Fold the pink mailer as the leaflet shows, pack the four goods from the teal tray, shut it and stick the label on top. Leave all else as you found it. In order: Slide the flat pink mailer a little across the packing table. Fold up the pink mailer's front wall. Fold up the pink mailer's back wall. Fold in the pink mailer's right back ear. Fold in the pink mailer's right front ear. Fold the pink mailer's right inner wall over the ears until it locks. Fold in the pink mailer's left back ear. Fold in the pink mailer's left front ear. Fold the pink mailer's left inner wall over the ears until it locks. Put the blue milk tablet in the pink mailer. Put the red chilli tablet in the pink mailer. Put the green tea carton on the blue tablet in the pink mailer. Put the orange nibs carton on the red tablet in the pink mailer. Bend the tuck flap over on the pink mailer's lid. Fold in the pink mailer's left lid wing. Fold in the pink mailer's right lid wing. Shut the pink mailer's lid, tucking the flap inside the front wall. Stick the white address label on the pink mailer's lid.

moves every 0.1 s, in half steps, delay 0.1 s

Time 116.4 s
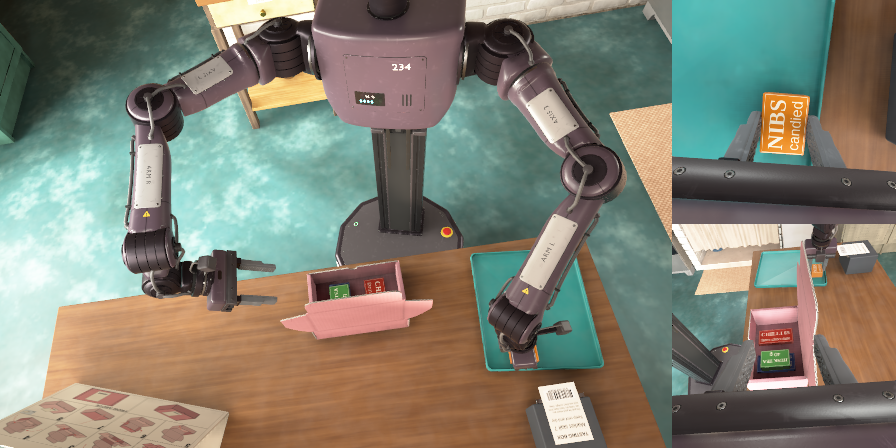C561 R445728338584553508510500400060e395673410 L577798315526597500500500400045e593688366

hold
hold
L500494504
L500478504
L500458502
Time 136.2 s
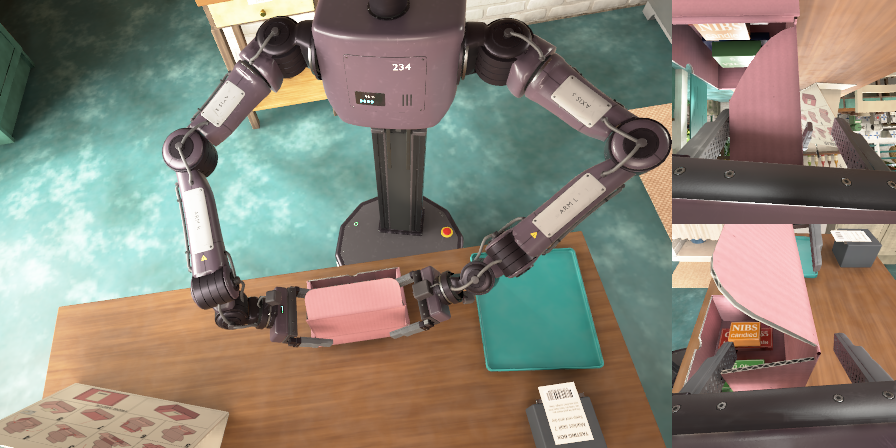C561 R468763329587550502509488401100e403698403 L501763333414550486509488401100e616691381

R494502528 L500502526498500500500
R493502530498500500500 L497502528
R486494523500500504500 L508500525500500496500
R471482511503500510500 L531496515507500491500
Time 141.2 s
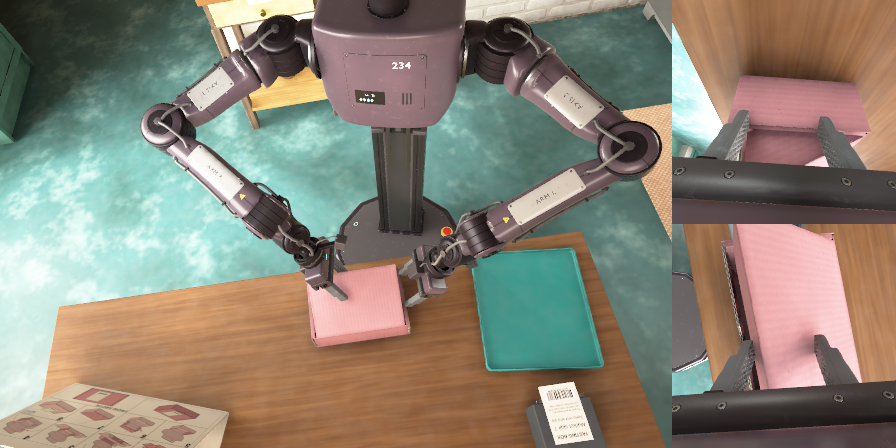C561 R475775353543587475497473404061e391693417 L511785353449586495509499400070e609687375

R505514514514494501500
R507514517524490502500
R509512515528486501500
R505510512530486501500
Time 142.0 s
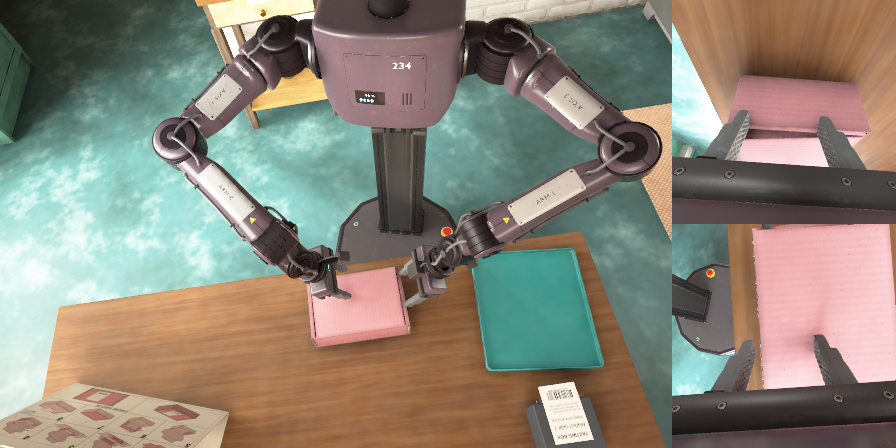C561 R476781357541590513514508401060e403692402 L511785353449586495509499400070e609687375

R498512502522490502500
R500506502512494501500
R500506504
R500506504502500500500
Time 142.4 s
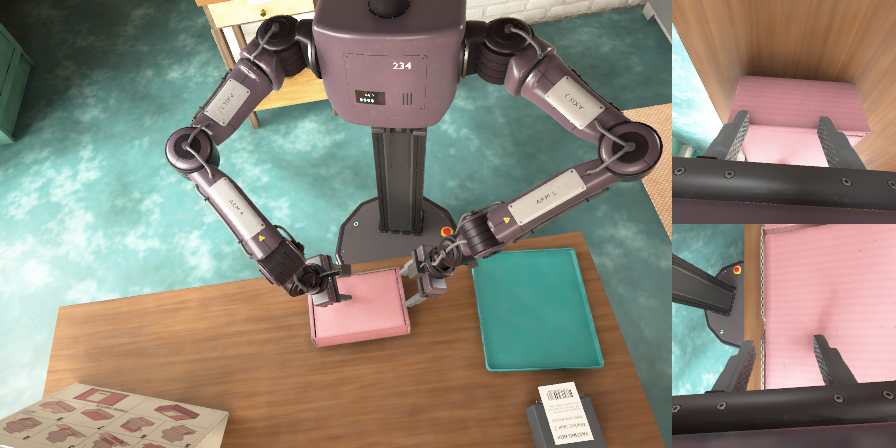C561 R475782357539589524518518403060e408692397 L511785353449586495509499400070e609687375

hold
hold
R498486504 L506486505
R490466499500500500460 L514464503500500498470
R472452479496502496460 L533446487490500499500
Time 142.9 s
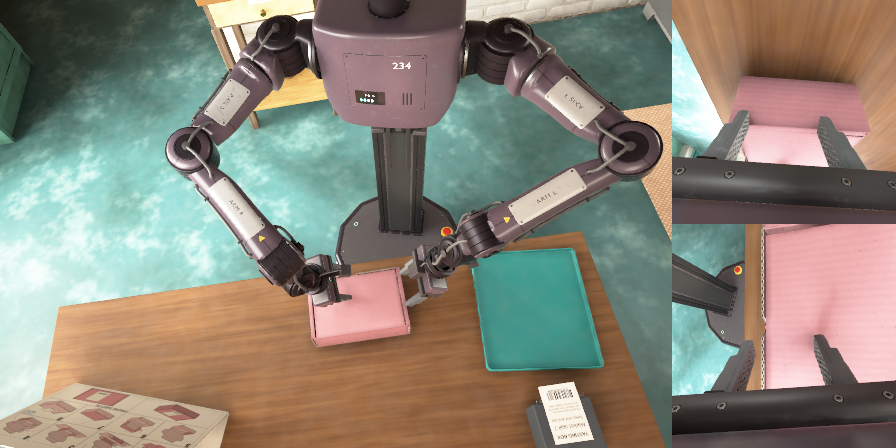C561 R475780357539589524518519403060e407690398 L512783353450586495509500400070e611685376

R451450459491504489460 L561444473480500498500
R437460444489506487500 L578462459470500497500
R431470436487508485500 L587482450466500497500
R430478431487508485460 L592492442464500497500e551496563
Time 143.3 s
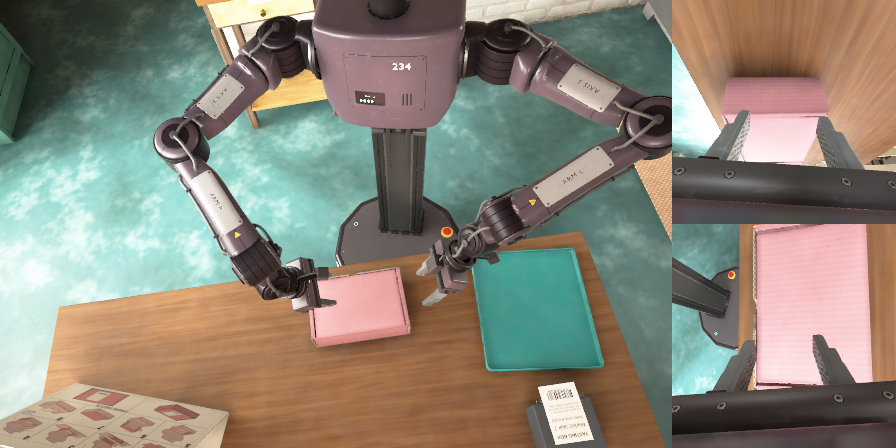C561 R464771347547587517516511402043e403686401 L526773346451585480509483402053e624682389

R432480434487506487464 L592492440462500497500
R447482447489506489500 L590490442462500497500
R465486467491504491500 L591490444462500497500
R481492486 L591490446462500497500
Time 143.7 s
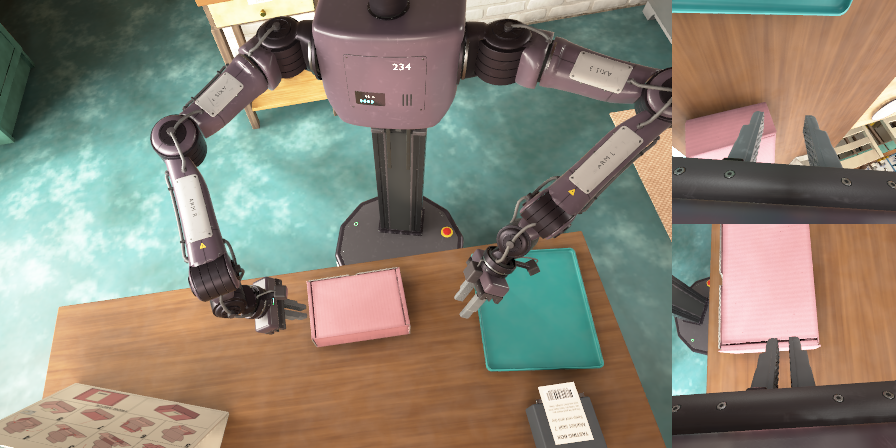C561 R450767333556582508512501401000e403685401 L546772332453577458508456411040e634683405

L591488446462498499500
L591488444462498499500
L591488444462500497500
L589488446462500497500
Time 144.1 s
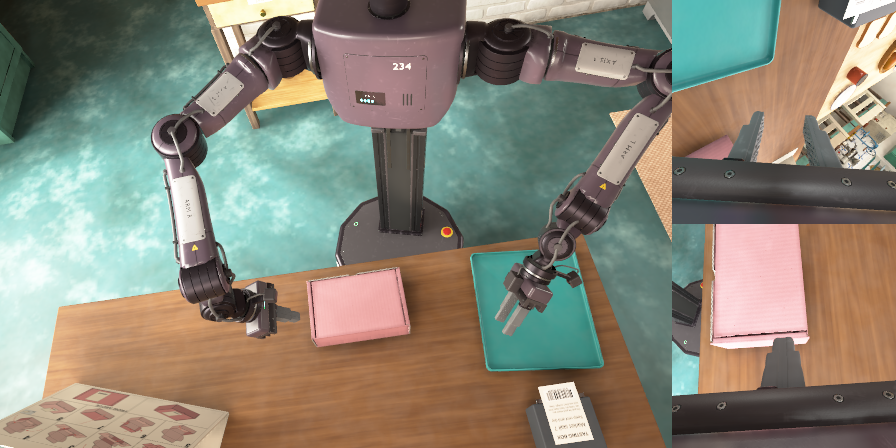C561 R449766332557582506512500401000e403685400 L567769320455563437508432427040e637684415

L587488446462500497500
L585490447462500497500
L579498449464500497500
L554518455474498498500
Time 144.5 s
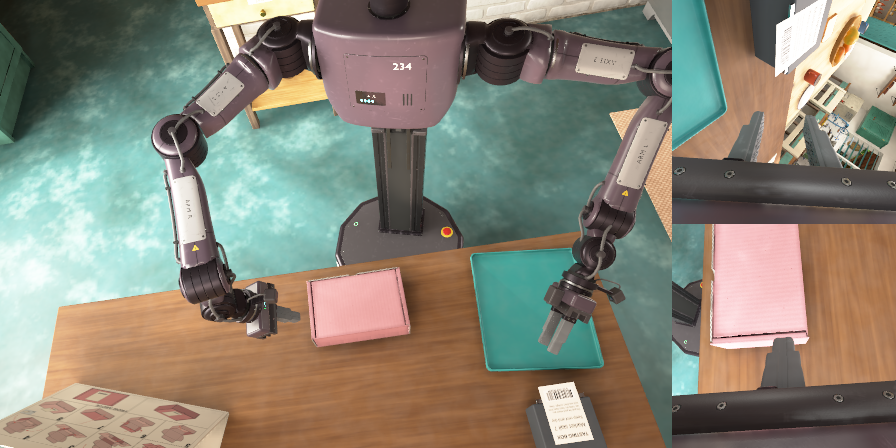C561 R449766332557582507511500401000e403685400 L587768307456544422505414449040e637685413

L525536464484498501500e475534444
L504542476e476538454
L493538487
L493518493498500500500
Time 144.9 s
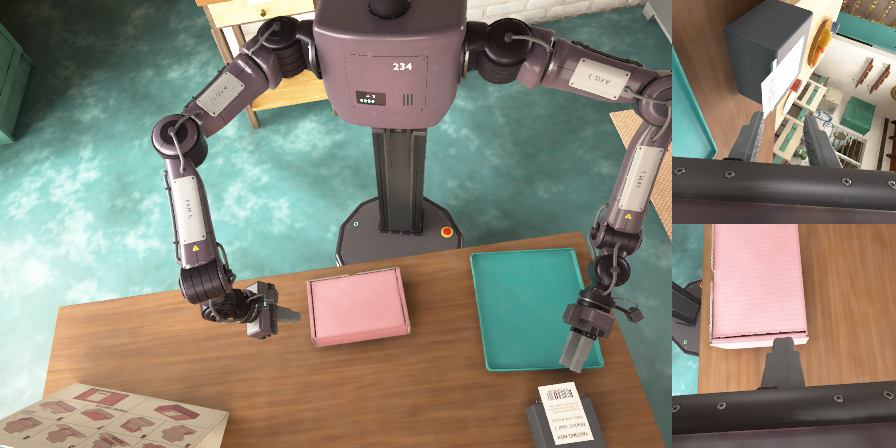C561 R449766332557582507511500401000e403685400 L592776300456536418505410458040e632692404

hold
hold
hold
hold
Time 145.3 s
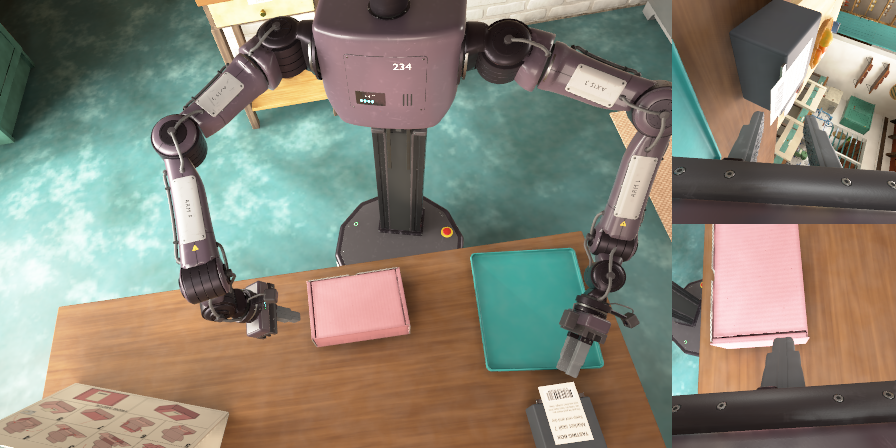C561 R449766332557582506511500401000e403685400 L592777299456536417505409458040e632693403

hold
hold
L496498502
hold
hold
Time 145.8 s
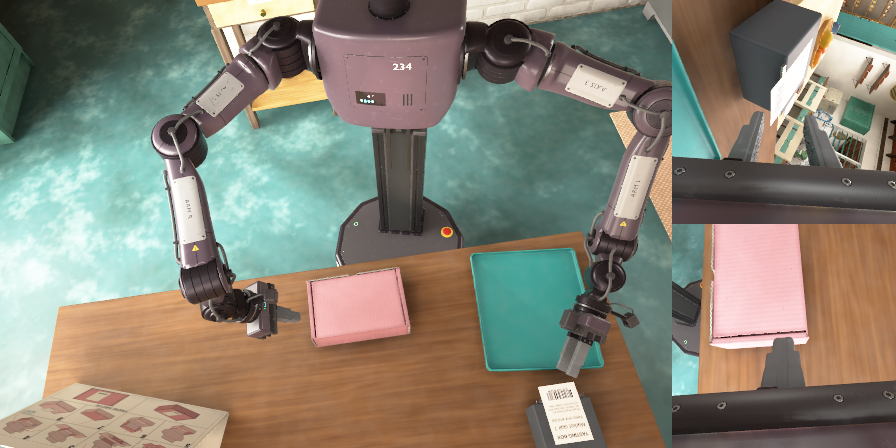C561 R449766332557582507512500401000e403685400 L591777299456536418505409458040e632693403

hold
L493502491
L486508479
L484510474
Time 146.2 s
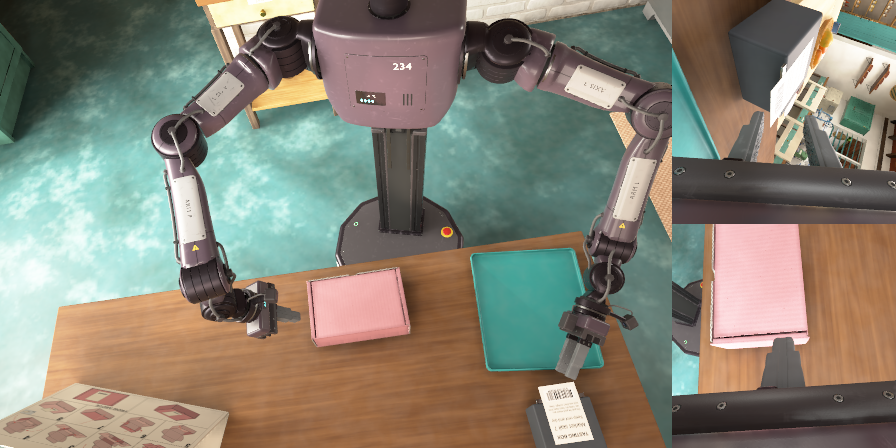C561 R449766332557582506511500401000e403685400 L590779297456536418505409458040e630694401

L486510477
L488508481
R500498504 L489504487
L495500493
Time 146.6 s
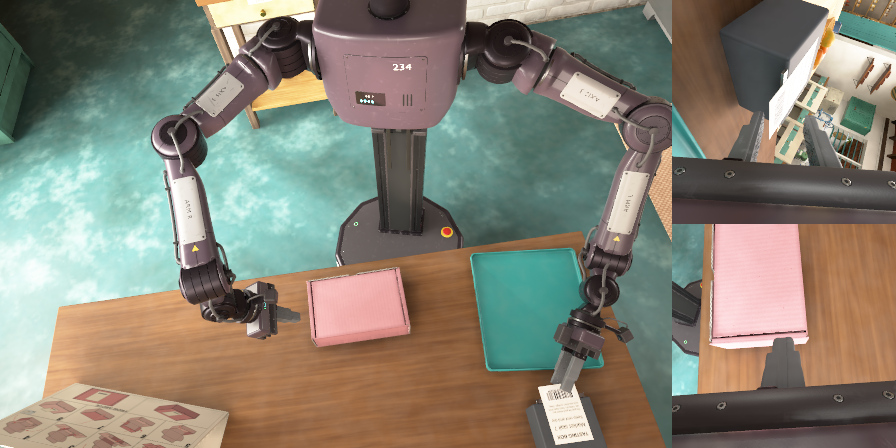C561 R449766332557582507511500401000e403685400 L587781292456536418505409458040e627697397

hold
hold
L498498504500498500460
hold
hold
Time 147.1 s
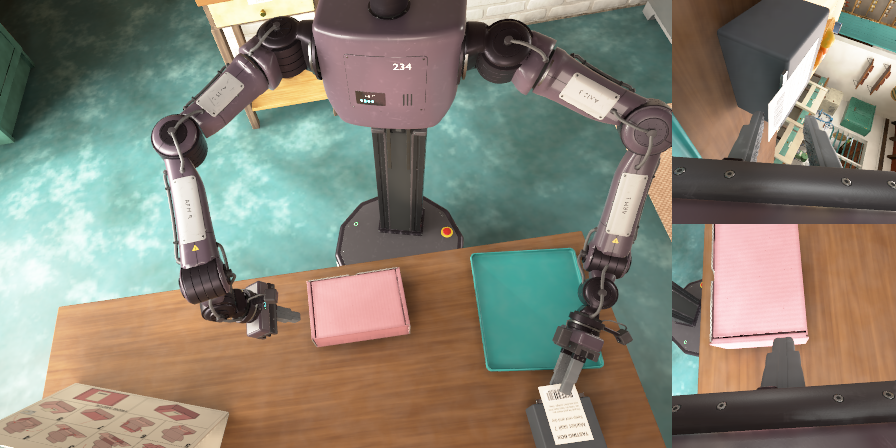C561 R449766332557582507511500401000e403685400 L587781291457536417506409458040e627697396

hold
hold
hold
L500498504
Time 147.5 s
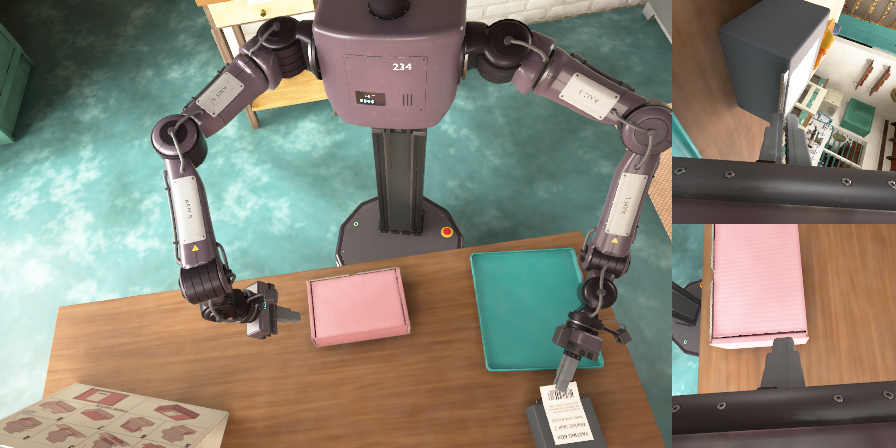C561 R449766332557582507511500401000e403685400 L587781291457535417505409458000e627697396

L500484504
L500468504
L500456504
L500450504
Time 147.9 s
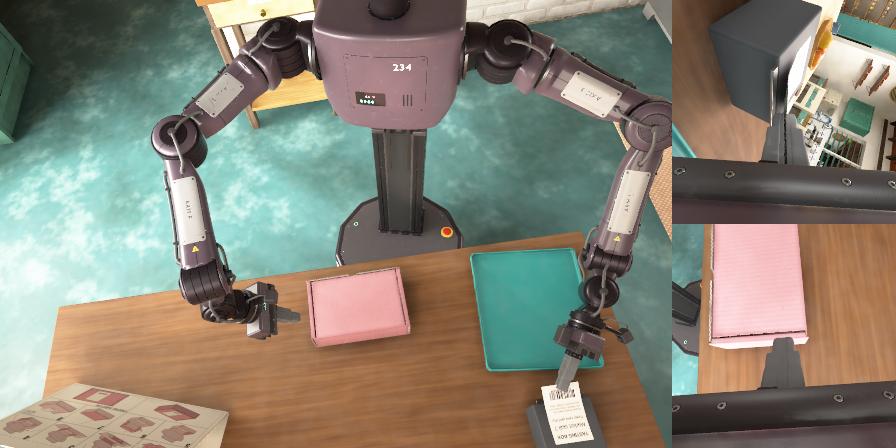C561 R449766332557582507512500401000e403685400 L587777291457536417505409458000e630694399

L498442502
L492438503
L475442514500502500500
L453452526
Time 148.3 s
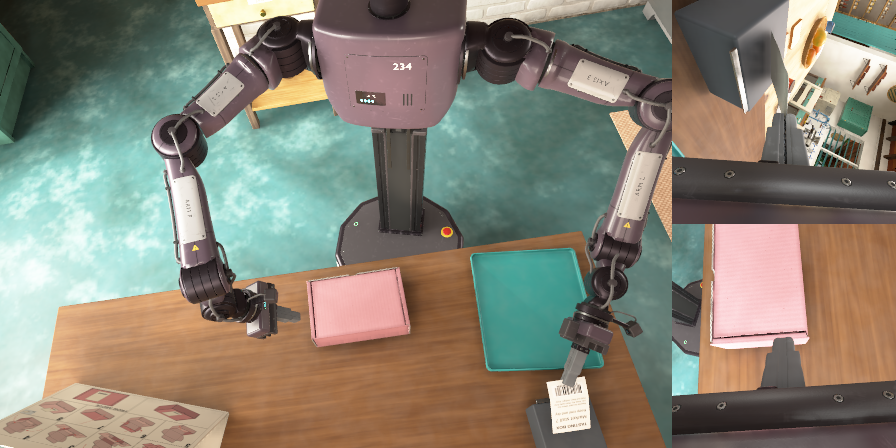C561 R449766332557582507511500401000e403685400 L586764292457536417506409458000e634688405

L432472540
L415488549
L407498552e495502488
L405498550e490504477
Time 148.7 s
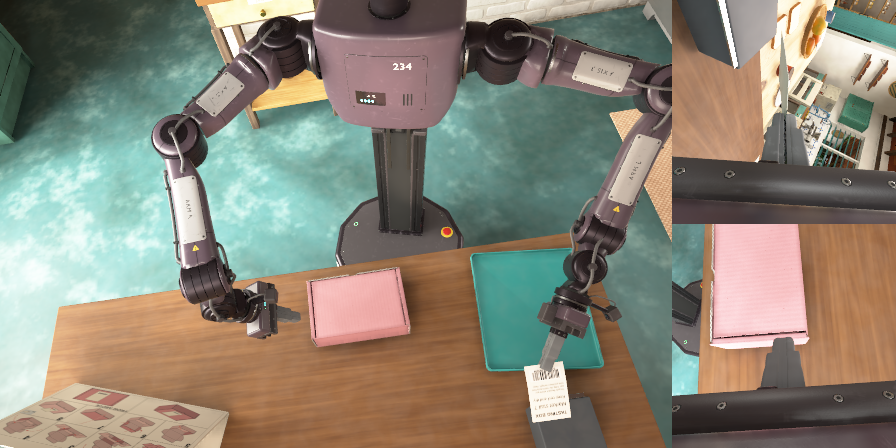C561 R449766332557582507511500401000e403685400 L571760301456536417505409458000e634688407

L407498550
L409500552
L409500552
L407498552
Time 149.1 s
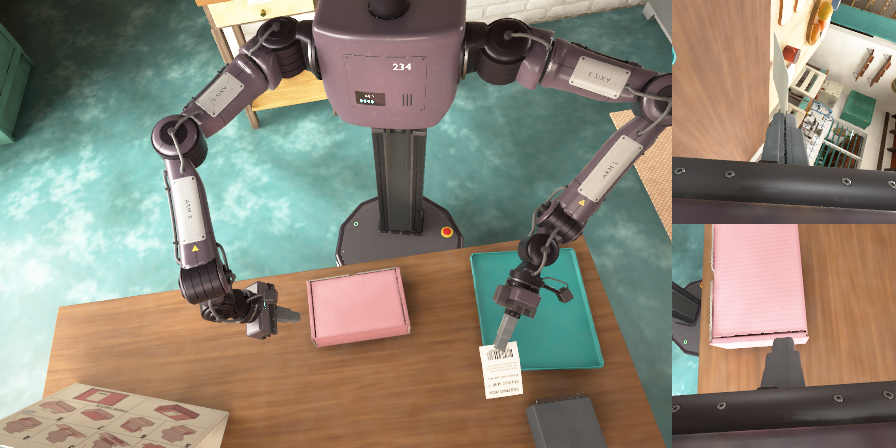C561 R449766332557582507512500401000e403685400 L550760311456536417505409458000e632690402

L407498552e468522451
L407498552e462528448
L409498552e456534448
L409500552e449536445
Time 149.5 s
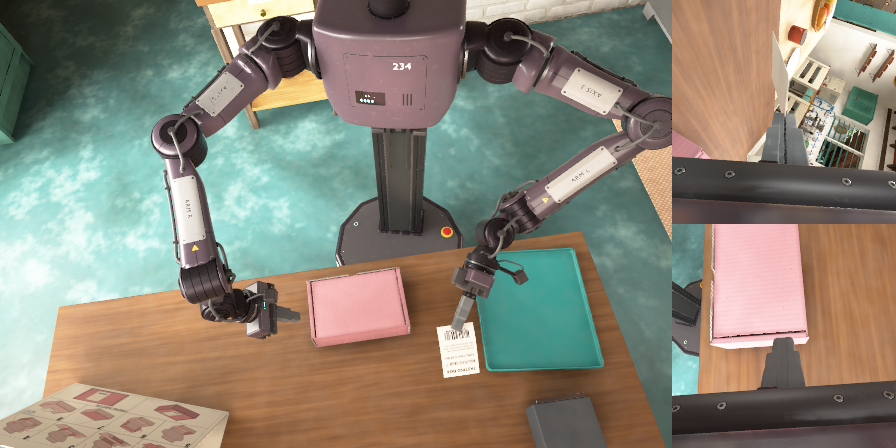C561 R449766332557582507511500401000e403685400 L528760324456536417505409458000e624696392

L409500552
L409498552
L409498552
L409500552e412550454
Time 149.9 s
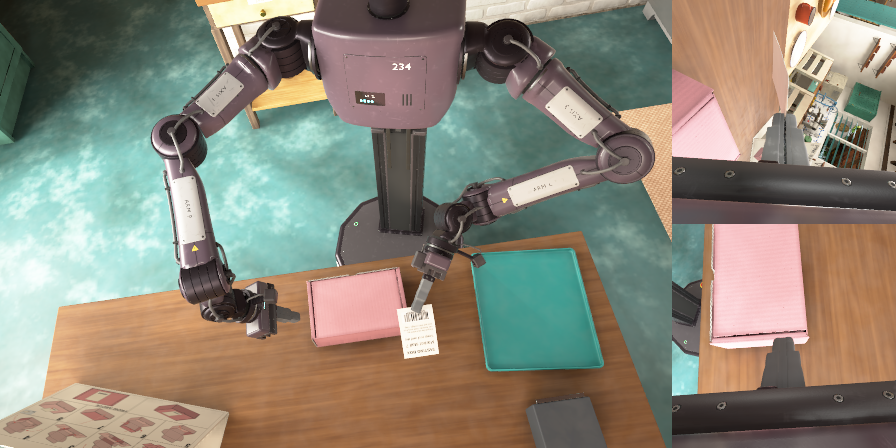C561 R449766332557582507511500401000e403685400 L507760335456536418505409458000e610707381

L409500552e401550459
L409498552e394550468
L411498552e391548480
L415500551e400552497
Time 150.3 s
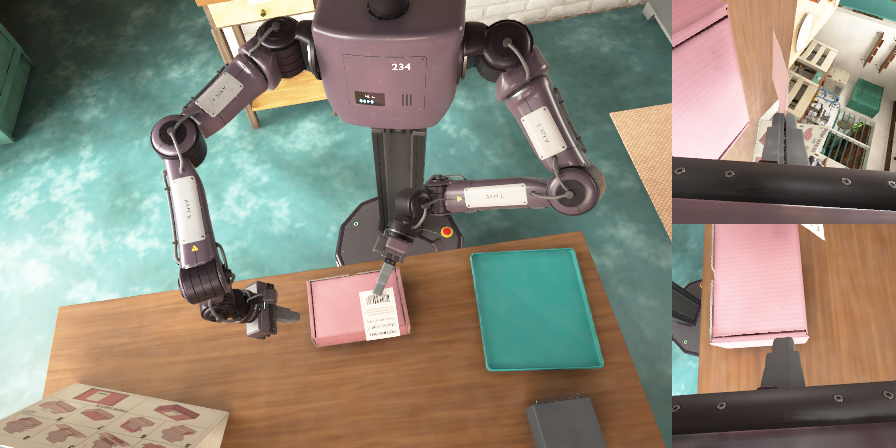C561 R449766332557582507511500401000e403685400 L490760344456536418505409458000e586718374

L436508538e432556518
L464514525e467548527
L487510513e490526517
L499502506
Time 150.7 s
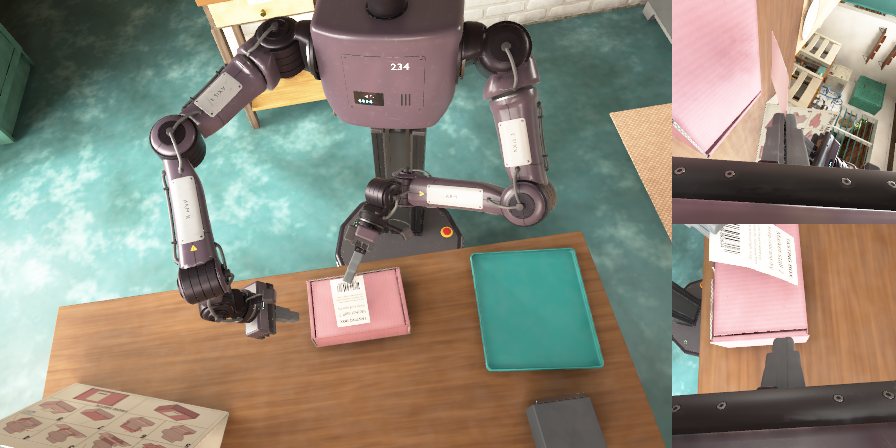C561 R448766332557582506511500401000e403685400 L477762351456536418505409458000e575728378

hold
hold
hold
hold
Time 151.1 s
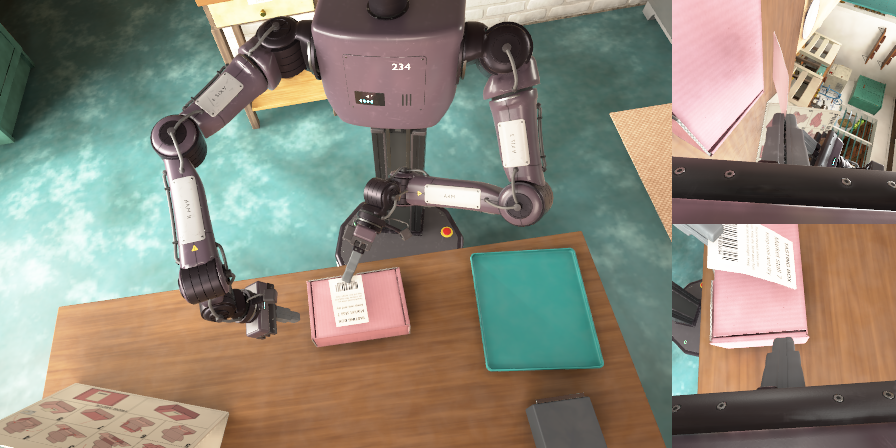C561 R449766332557582507512500401000e403685400 L477762351456536418505409458000e575728378

L504498504
L506498505
hold
hold
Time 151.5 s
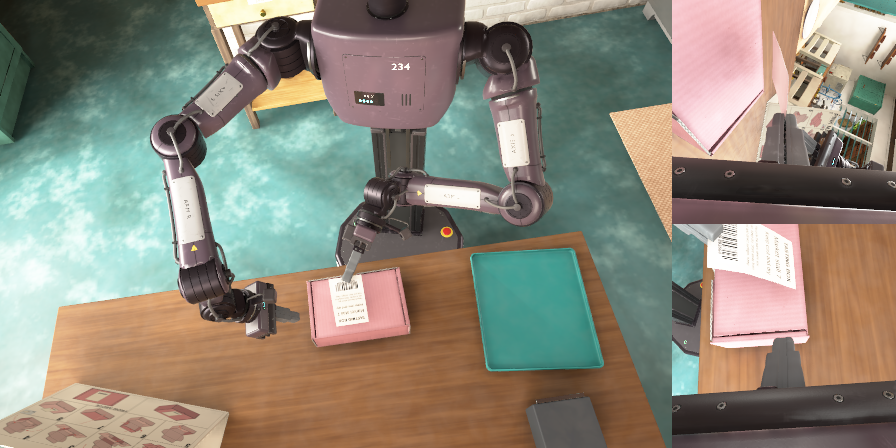C561 R449766332557582506511500401000e403685400 L477762351456536418505409458000e576728378

hold
L502514504500502500500e513510511
L499530506e518522524
L499534506e510522521
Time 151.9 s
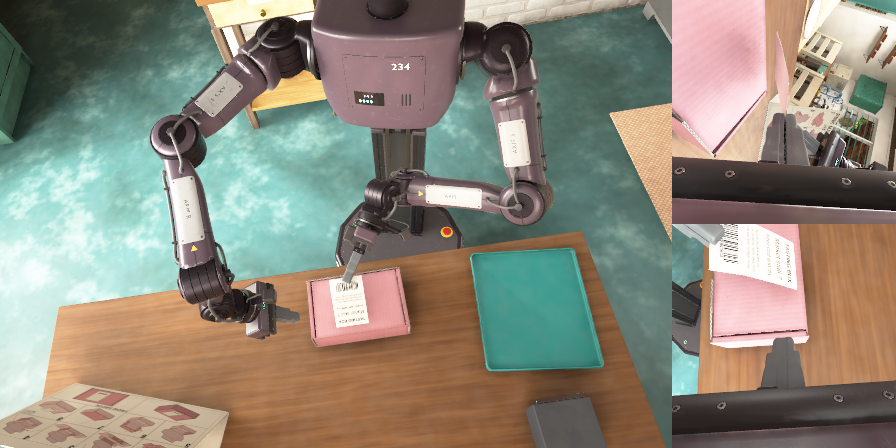C561 R449766332557582507511500401000e403685400 L477766351456536418504409458000e577731381

R506498503 L499532510
R520502506 L499530512500502500500
R537504507500502500500e504502496 L499526514
R553506509 L501526514
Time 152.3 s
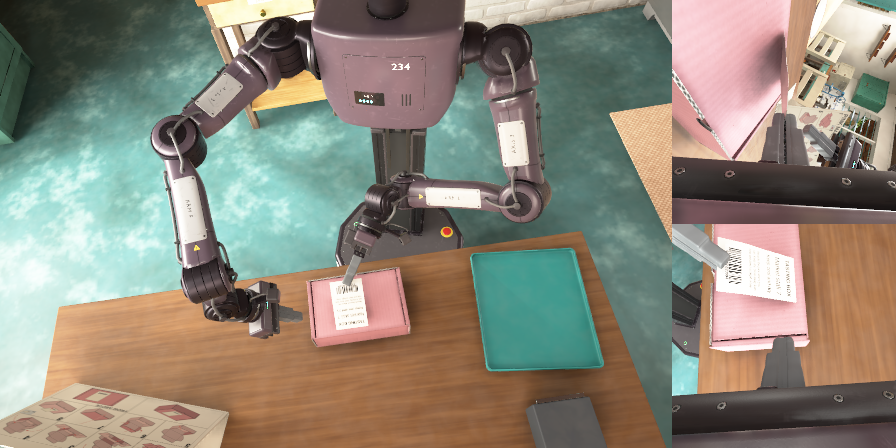C561 R454767333557582506511500401000e403686401 L476774354455536418504409458000e577734384

R561506510 L503522514
R565508512 L503520512
R565508512 L501518510e499516514
R563514512 L499514510e502518518
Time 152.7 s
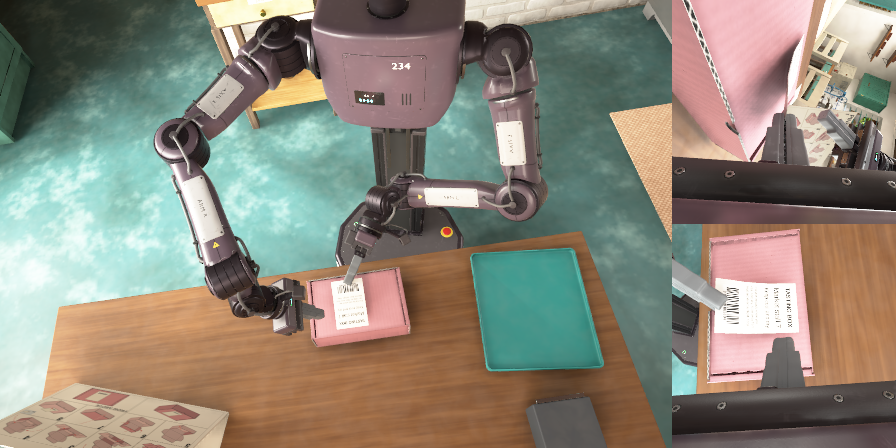C561 R466769334557582506511500401000e404689400 L476778355455536418504409458000e576737387

R559520509 L501512510e504514518
R551528509 L501508506
R546536506
R536540505
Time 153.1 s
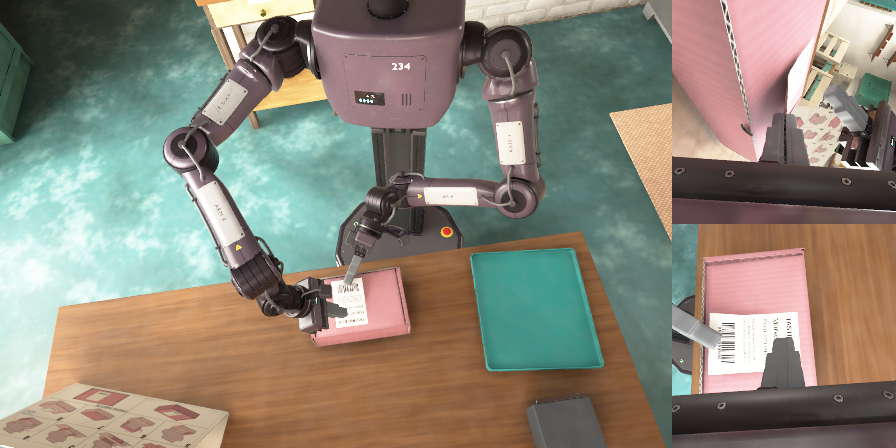C561 R477775336557582506511500401000e408693397 L476780356455536418504409458000e576739389

R528536504
R514530505
R504524504
R500518502
